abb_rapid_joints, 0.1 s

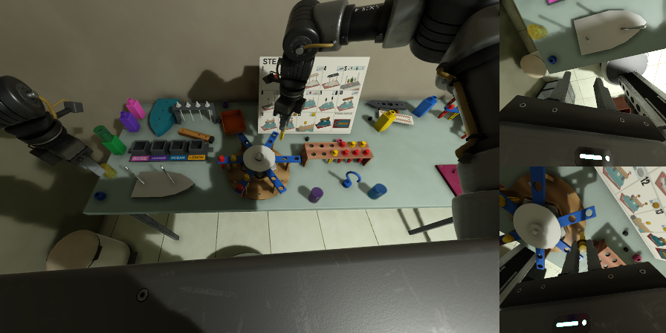R joints 106 16 -114 89 -71 16 -72, 566 -154 996, 0 -1 -100, 81 -59 0, 14. L joints 126 59 -126 126 -77 12 -56, 409 400 1033, 0 0 -100, -48 -87 0, 44. Torso joints 765. Base. Camera 120 -5 1447, 54 -4 -84, -7 -100 0
T_ROB_R: MoveAbsJ [106.4,16.2,-113.9,88.6,-71.5,16.3,-72.4], vmax, fine, tool0;
T_ROB_R: g_MoveTo 14.4;
T_ROB_L: MoveAbsJ [126.3,59.4,-125.5,126.4,-77.0,11.9,-56.3], vmax, fine, tool0;
T_ROB_L: g_MoveTo 44.0;
Set_torso [764.8];
Set_base [0.0,0.0,0.0];

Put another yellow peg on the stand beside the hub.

T_ROB_R: MoveAbsJ [106.3,6.3,-114.1,81.2,-70.2,19.7,-54.7], vmax, fine, tool0;
T_ROB_R: g_MoveTo 8.4;
T_ROB_L: MoveAbsJ [126.4,59.5,-125.5,126.4,-77.1,12.0,-56.3], vmax, fine, tool0;
